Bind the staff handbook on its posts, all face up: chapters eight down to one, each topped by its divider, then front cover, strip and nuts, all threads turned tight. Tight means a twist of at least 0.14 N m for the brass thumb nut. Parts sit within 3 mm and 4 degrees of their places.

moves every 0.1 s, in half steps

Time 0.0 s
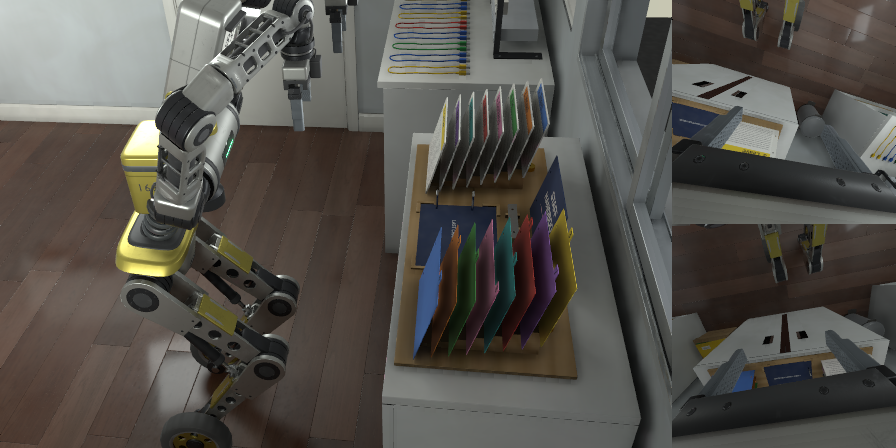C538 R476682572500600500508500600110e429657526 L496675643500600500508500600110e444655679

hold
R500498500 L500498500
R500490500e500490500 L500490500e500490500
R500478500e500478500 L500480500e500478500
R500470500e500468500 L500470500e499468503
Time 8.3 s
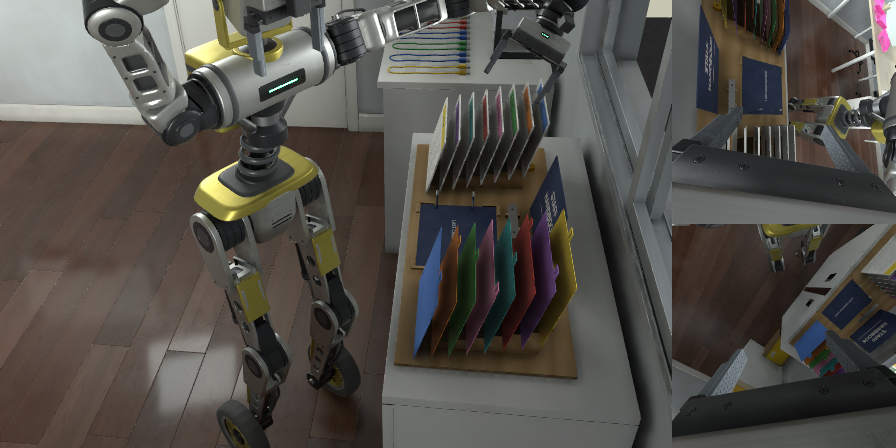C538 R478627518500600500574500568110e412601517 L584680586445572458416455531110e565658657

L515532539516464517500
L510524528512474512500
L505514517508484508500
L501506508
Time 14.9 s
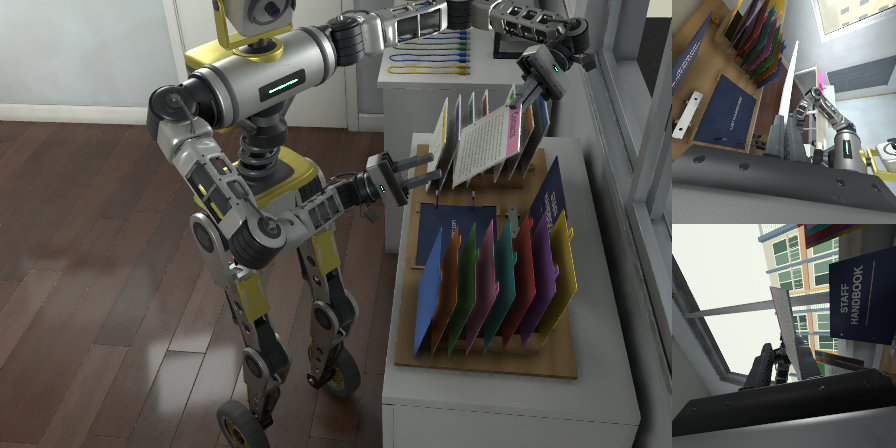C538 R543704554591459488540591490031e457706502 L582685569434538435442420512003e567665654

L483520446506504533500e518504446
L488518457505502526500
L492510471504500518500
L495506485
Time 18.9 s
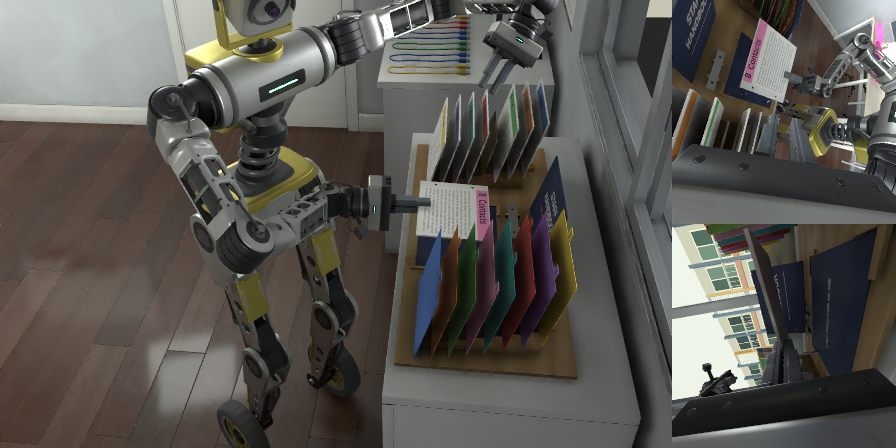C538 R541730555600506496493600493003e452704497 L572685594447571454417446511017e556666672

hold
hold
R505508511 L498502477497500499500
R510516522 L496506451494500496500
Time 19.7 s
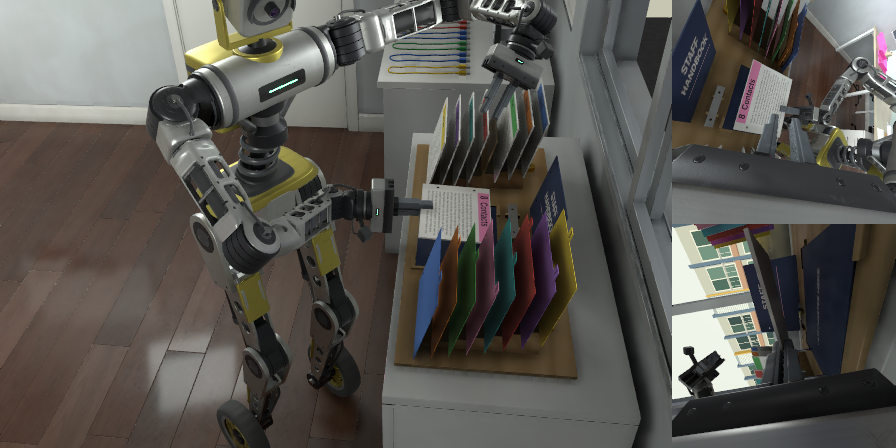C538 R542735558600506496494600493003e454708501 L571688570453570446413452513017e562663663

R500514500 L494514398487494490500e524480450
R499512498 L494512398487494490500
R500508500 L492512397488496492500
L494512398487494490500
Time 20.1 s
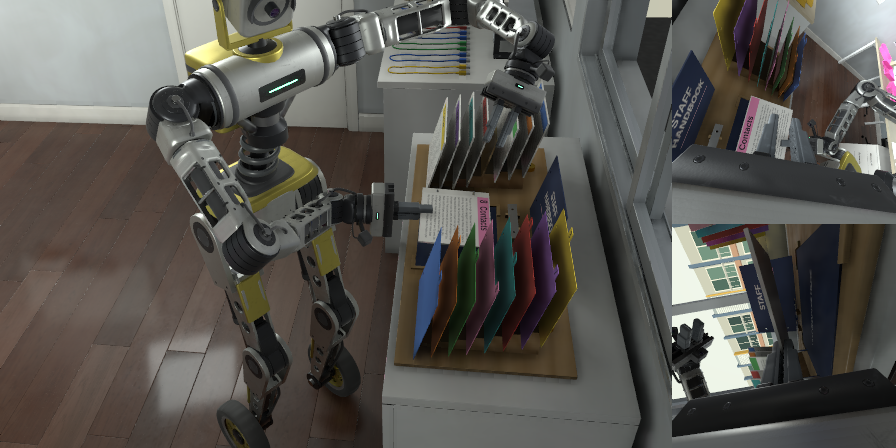C538 R542737558600506496494600493003e453709501 L569691547459568438410459515017e567660651

L494512398489494490500
L494512398490494491500
L495512395487494490500
L494514398487494490500
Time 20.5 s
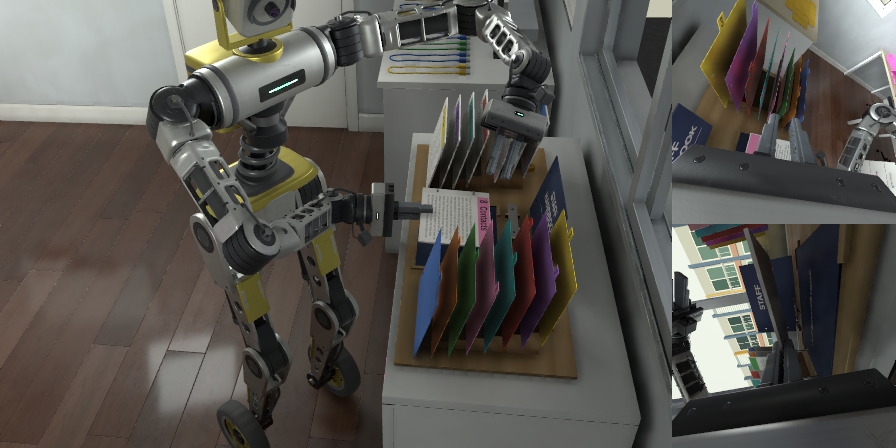C538 R542737558600506496494600493003e453709501 L567694524467565431407467514017e571659635

L495512399487494490500e504496424
L495510404488496492500e499496424
L497510423490496493500
L498508446493496494500
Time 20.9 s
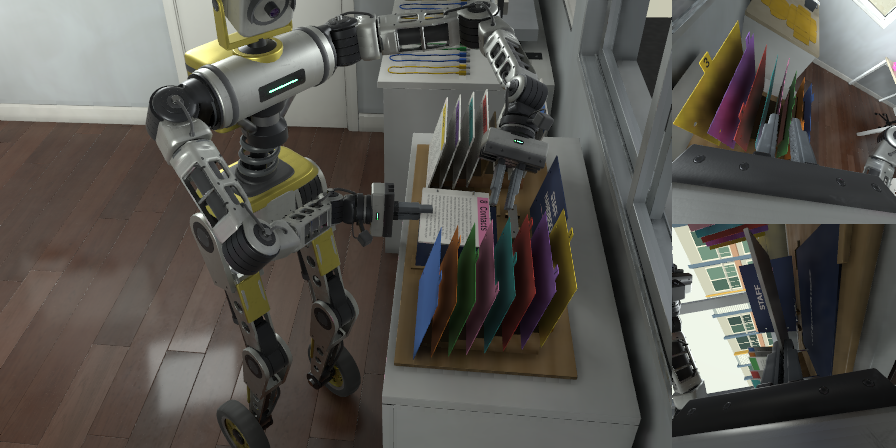C538 R542737558600506496494600493003e453709501 L566696507471561426405472514017e571659619

L501502473
L500498491
hold
hold
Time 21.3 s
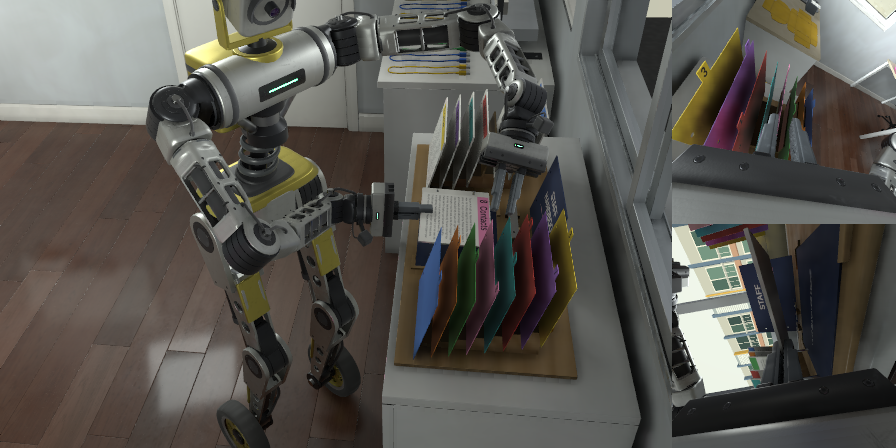C538 R542737558600506496494600493003e453709501 L566696503473560425404474514017e571659615

R500516500 L495524502
R500534500e500510511 L488546503
R500540500e501512513 L484558503
R500536500e500514511 L484558503
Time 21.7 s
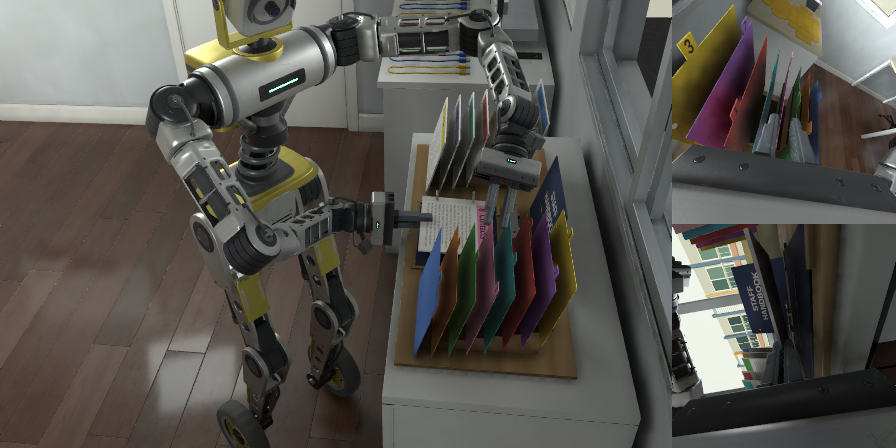C538 R542744558600506496494600493003e453711503 L563706503473560425404474514017e571662616

R498522501 L486552504
L488538503
L494520501
hold
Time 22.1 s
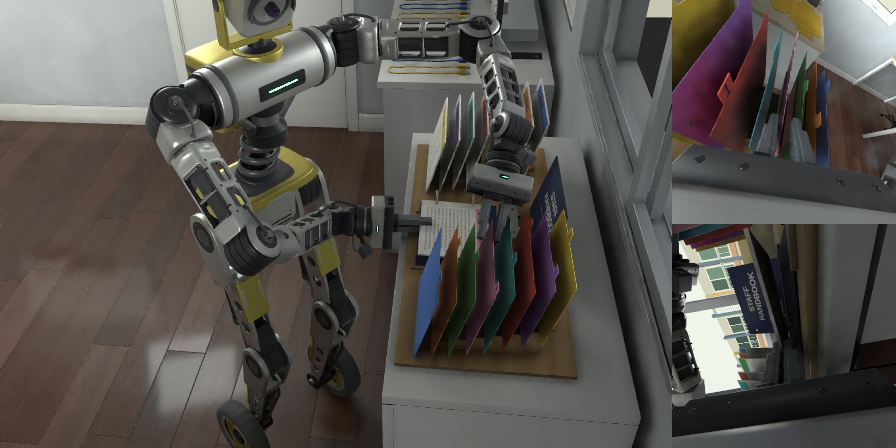C538 R542746558600506496494600493003e453712504 L561713504473560425404474514017e571666616

L500500500
R502500499500500500510 L500500500500500500483
hold
hold
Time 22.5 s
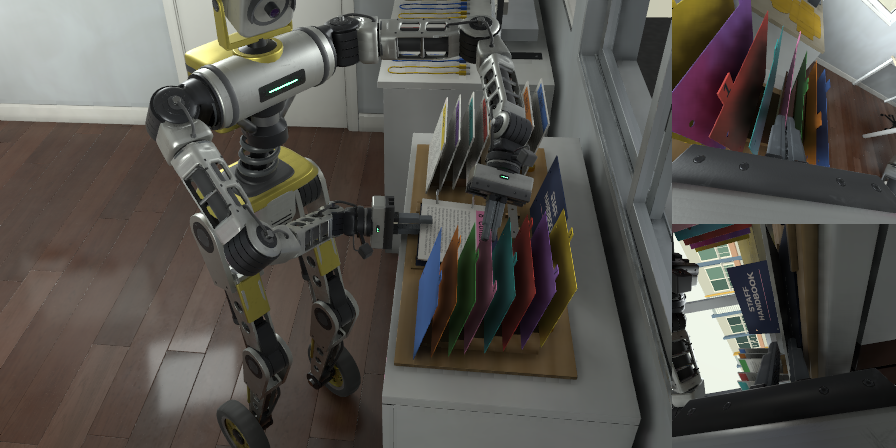C538 R542746558600506496493600493013e453712504 L561713504473560425404474514001e571666616

hold
R497498497 L500496500
R486498484 L505476502
R476498469 L511452506
R467498460 L517428514
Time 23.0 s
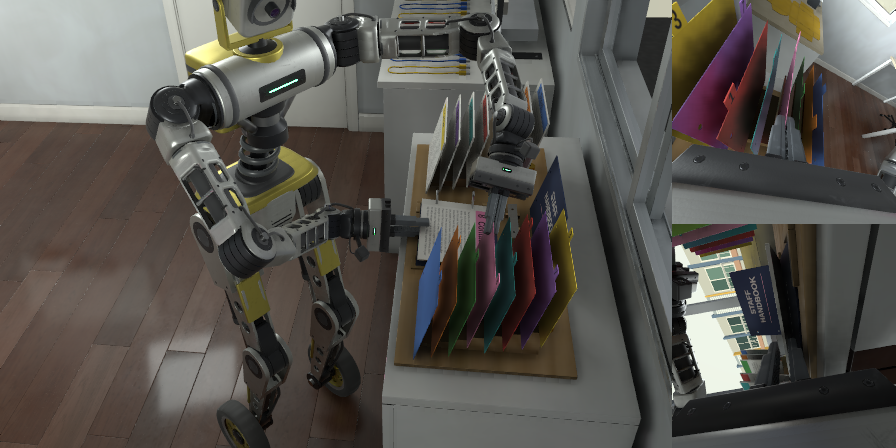C538 R540745556600506496493600493013e450711501 L562710504473560425404474514001e571664617

R465498456500500500517e465482465 L522412525
R466490458e468478466 L526412543
R466484463498502501500e468478468 L527418556
R475454478498502496500e477476473 L528422560
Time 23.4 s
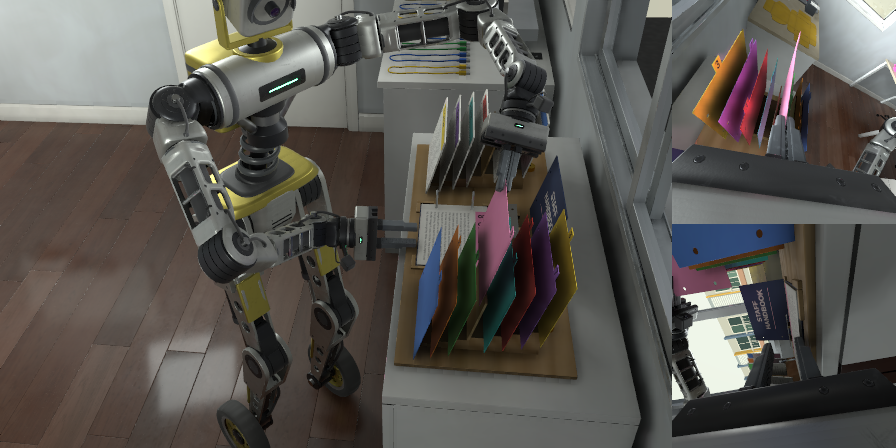C538 R533744547600506496494600493030e443707493 L567691512473560425404474513001e571657626

R491424495500502489500e494476481 L529422561
R511418510500504480500e513490499 L528426564499500503500
R528422518499506472500e528506518 L527438560501500506500
R534424522499506468500e535512526 L520464555504502514500
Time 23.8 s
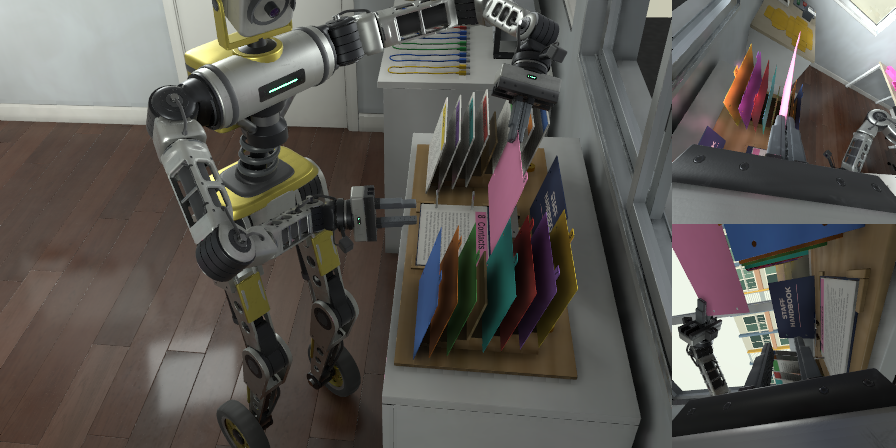C538 R534726547599492494508599492030e445705493 L574673527472560425405472513001e570653637

R534424522500506465500e539510529 L513492549505504522500
R532426523500506465500e540508531 L509514544505504531500
R529428522499506468500e539504529 L507524541506504534500
R524444515498504477500 L504530540507504536500
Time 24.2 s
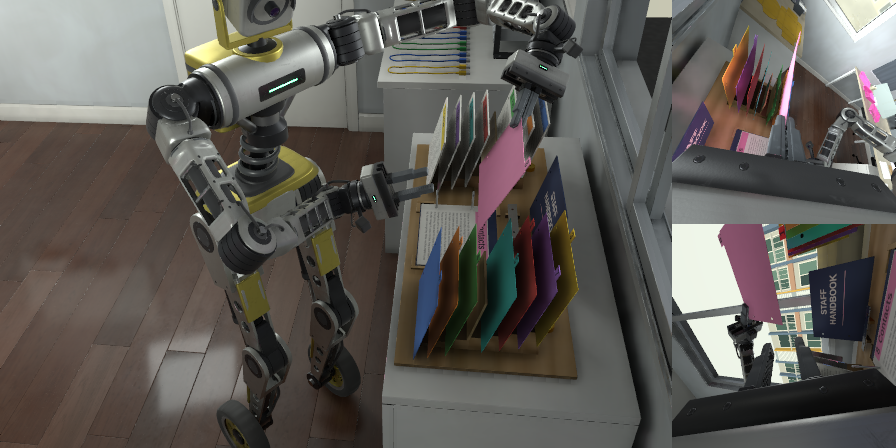C538 R541709552594467489532594491030e453706499 L577674538458555428413452514001e570657641

R516462511499502483500 L504530540507504536500
R507480506 L505528541506504534500
L505528541506504534500
R500500500 L504528540507504536500
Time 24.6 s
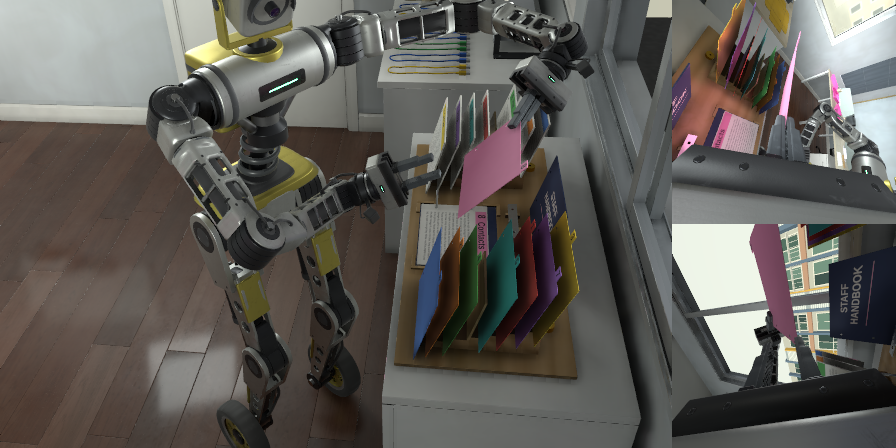C538 R543704554591460488539591490030e456706501 L578681547441545433430430514001e570662644

L504526540507504536500
L505526541506504534500
L506526539506504534500
L505520531506504528500
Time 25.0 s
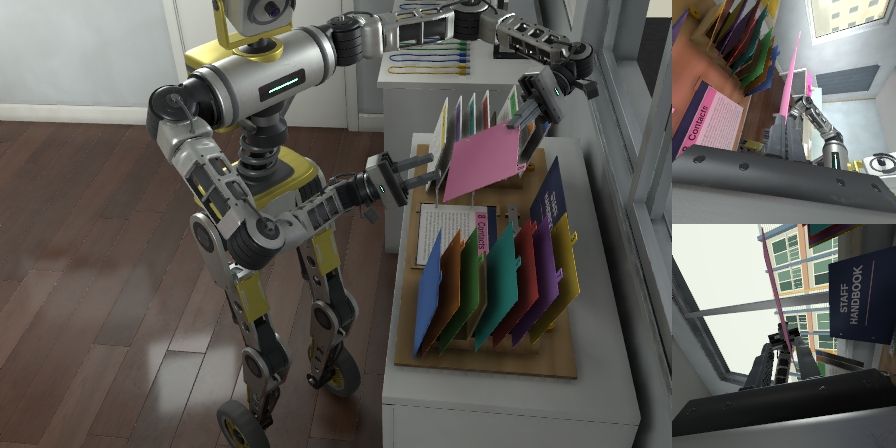C538 R543704554591460489539591490030e456706501 L579687556429530436453413511001e570667644

L503514521504502518500
L500506511501502508500
hold
L500500500500500500500
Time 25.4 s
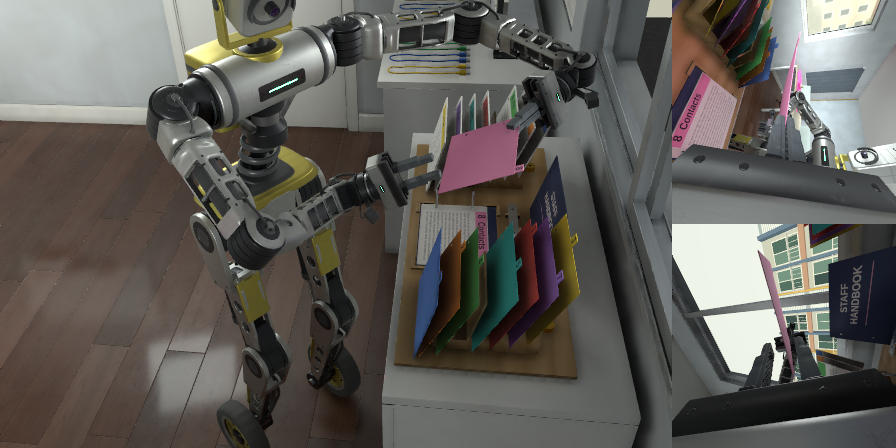C538 R543704554591460489539591490030e456706501 L579688559426525438460409510001e570668644

hold
hold
R519490498
R540482496
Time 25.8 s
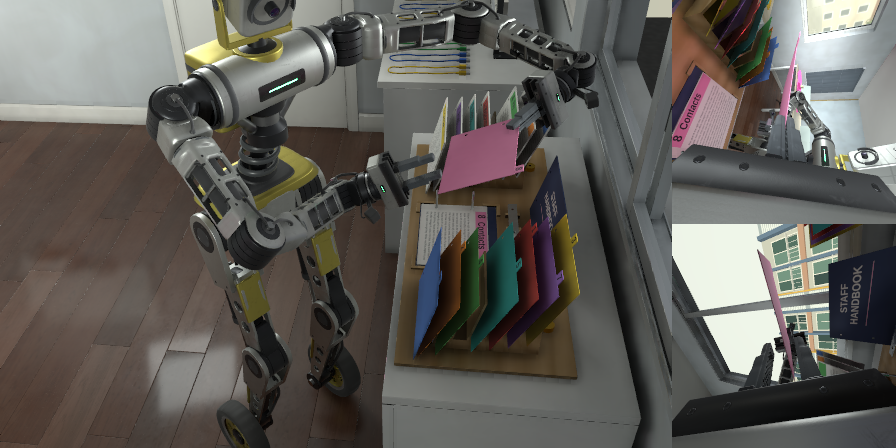C538 R545703553591460488539591490030e457706501 L579688559426525438460409510001e570668644

R544480496
R538484496
R523490497
hold
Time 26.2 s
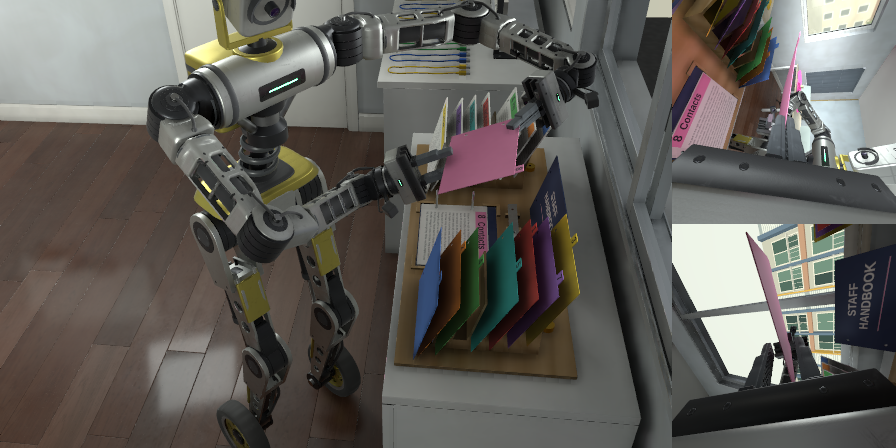C538 R553700552591460488539591490030e460704503 L579689559426525438460409510001e570668644

hold
R500500500500500500470
hold
hold
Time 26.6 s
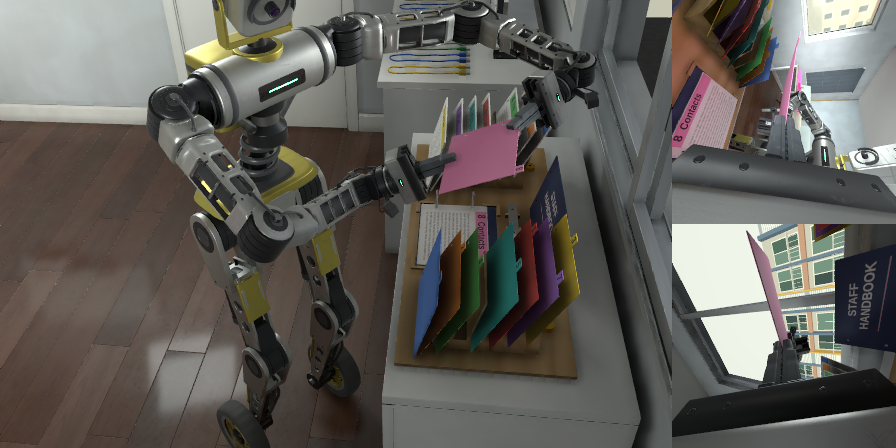C538 R553700552591460488539591490000e460704503 L579689559426525438460409510001e570668644

hold
L499500498500500500516
hold
L500500500
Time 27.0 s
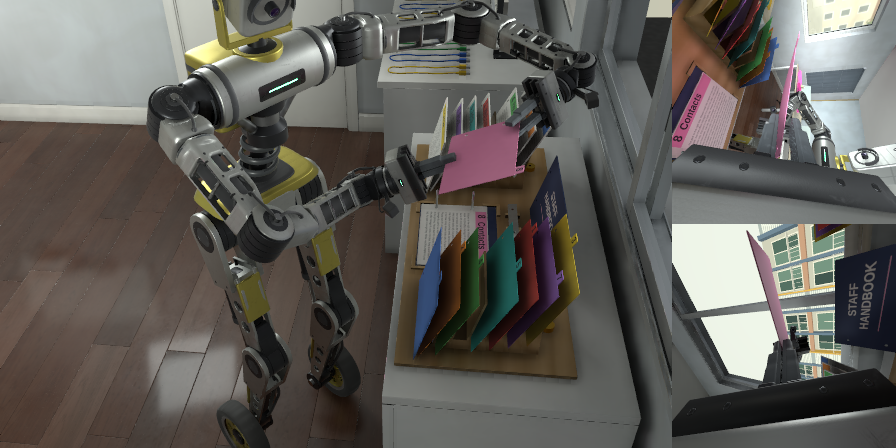C538 R553700552591460489539591490000e460704503 L579689559426526438460409510017e570668644

hold
R498502501 L503500503
R486512502501500502500 L515496513
R474526505501500506500e489506494 L524490524
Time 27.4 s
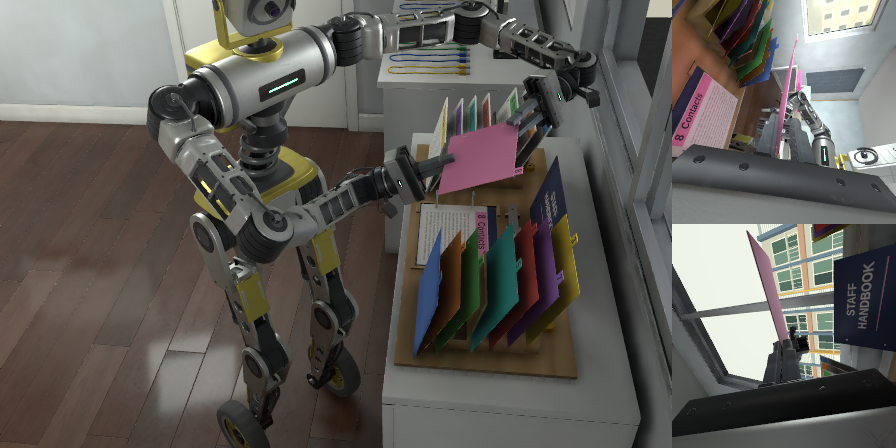C538 R551701553591460488539592491000e460704503 L581688560426525438460409510017e570668644

R474546505499498518500e484504488 L526488539501502493500
R477564503500496529500e477504484 L517488549502504486500
R477570503501494532500e477502484 L497492554506506478500
R477570503502494534500 L480496553507508471500
